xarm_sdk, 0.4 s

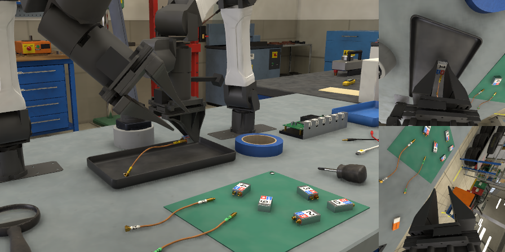R 424 -126 172, 43 62 -65, 18 65 74, 28. L 173 64 53, -2 0 -100, 99 12 -2, 19. Camera 887 -392 298, -82 51 -25, 53 85 0
right.set_servo_cartesian([424.3, -126.0, 171.6, 131.6, 9.9, 153.6])
right.set_gripper_position(323)
left.set_servo_cartesian([173.1, 64.3, 52.9, -179.0, 0.1, 96.6])
left.set_gripper_position(215)

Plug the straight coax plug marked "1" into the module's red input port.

right.set_servo_cartesian([424.5, -126.1, 171.3, 131.6, 9.9, 153.6])
left.set_servo_cartesian([172.8, 74.4, 17.7, -180.1, -1.1, 93.6])
left.set_gripper_position(101)
